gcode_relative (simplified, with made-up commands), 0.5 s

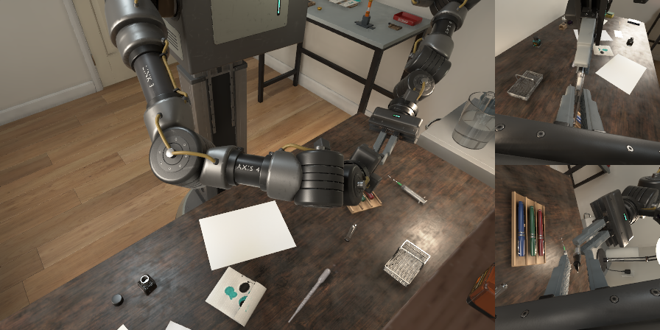R 520 73 176, -28 85 -46, -3 47 88, 24. L 501 125 160, 36 -82 -44, -93 -36 -10, 11. Base. Camera 823 -438 707, -60 37 -71, 52 85 0

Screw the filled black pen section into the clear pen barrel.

T1 G91 G1 X3.3 Y-10.1 Z5.8 A0.0 B0.0 C0.0 S24.0
T2 G91 G1 X0.0 Y0.0 Z0.0 A0.0 B0.0 C0.0 S0.0
